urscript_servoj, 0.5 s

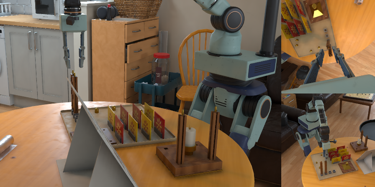R joints 21 50 -9 60 7 70 -97, 604 -275 234, 0 1 -100, 93 -38 -1, 36. Torso joints 382. Base. Camera 1332 952 535, -63 -72 -29, -76 65 2
servoj([0.3731, 0.8744, -0.1504, 1.0524, 0.1269, 1.2285, -1.6983])
rq_move(188)
set_torso([0.382])
set_base([0.000, 0.000, 0.0000])

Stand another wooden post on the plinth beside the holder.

servoj([0.3707, 0.8880, -0.1490, 1.0669, 0.1250, 1.1955, -1.6958])
